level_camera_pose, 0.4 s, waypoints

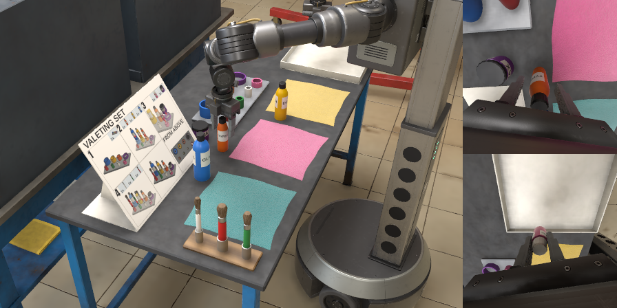R 340 938 2061, 0 100 0, 98 0 -18, 28. L -26 1027 1491, 1 100 0, 76 -1 -65, 62. Base. Camera 1110, 0 60 80, 100 0 0
R585734765500600500598500482028 L493757623501600500576499435062 B500500500

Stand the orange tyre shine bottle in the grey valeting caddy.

R585734765500600500598500482023 L493762623500600500576500435062
